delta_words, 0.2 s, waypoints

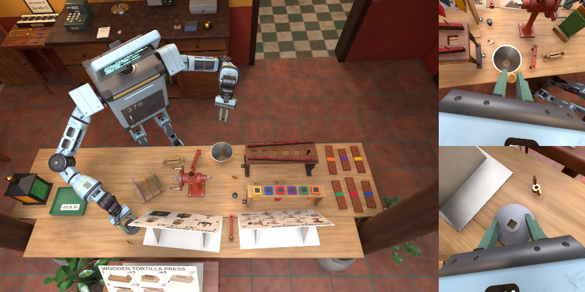R -566 1432 355, 42 82 -39, -67 -1 -74, 54. L -38 1162 876, -18 82 -55, -95 0 31, 19. Base. Camera 1454, -4 86 51, 100 5 0

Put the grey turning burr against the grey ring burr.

R right 0 close 40 L right 0 close 19 B500500500
